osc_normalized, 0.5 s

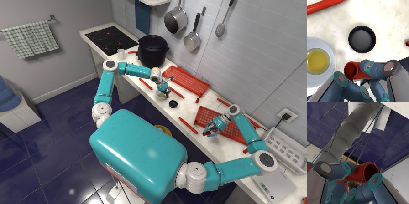R 397 -255 170, -49 34 -81, -57 -82 1, 19, tips 0 -13 123, -17 0 79, 0 20 128, -33 0 123. L 539 134 162, 34 -35 -87, 12 -91 41, 17, tips 0 12 123, -17 0 79, 0 -18 127, -33 0 123. Base. Camera -208 -182 1021, 55 31 -78, 56 -83 6

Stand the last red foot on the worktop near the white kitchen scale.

[0.000, 0.000, 0.000, 0.000, 0.000, 0.000, 0.94, 0.000, 0.000, 0.000, 0.000, 0.000, 0.000, 0.000, 0.000, 0.000, 0.000, 0.000, 0.000, 0.204, -0.278, -0.197, 0.155, -0.412, -0.372, 0.96, 0.000, 0.000, 0.000, 0.000, 0.000, 0.000, 0.000, 0.000, 0.000, 0.000, 0.000, 0.000, 0.000, 0.000, 0.000]
